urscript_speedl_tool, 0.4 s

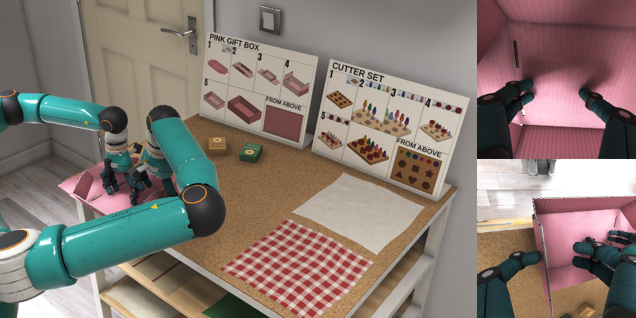R -208 782 1087, -20 97 16, -74 -25 62, 43, tips 0 -30 129, 12 30 130, -12 30 131. L -319 879 1225, -1 100 1, 77 1 -64, 69, tips 0 44 144, 12 -43 145, -12 -43 145. Base. Camera 897, 0 53 85, 100 0 0

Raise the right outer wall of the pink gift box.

speedl(in_tool([-0.021, -0.106, -0.019, -0.08, 0.00, 0.00]), a=5) # right
rq_move(170) # right
set_thumb([0.000, -0.002, 0.003]) # right
set_index([0.000, 0.000, 0.000]) # right
set_middle([0.000, 0.000, 0.000]) # right
speedl(in_tool([0.000, 0.000, 0.000, 0.00, 0.00, 0.00]), a=5) # left
rq_move(109) # left
set_thumb([0.000, 0.000, 0.000]) # left
set_index([0.000, 0.000, 0.000]) # left
set_middle([0.000, 0.000, 0.000]) # left
set_base([0.000, 0.000, 0.000])
